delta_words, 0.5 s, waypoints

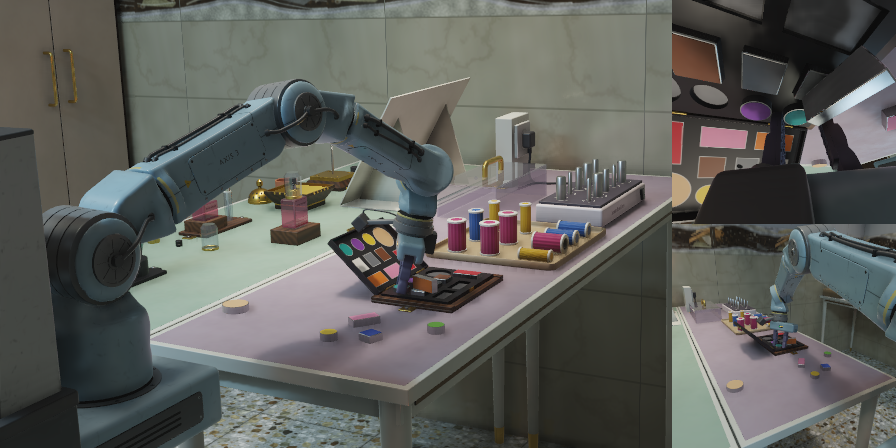R 89 546 1869, -22 97 1, -4 0 -100, 32. Camera 1375, -1 23 97, 100 5 0

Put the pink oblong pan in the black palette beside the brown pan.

R left 13 up 31 near 22 ccw 5 tipright 5
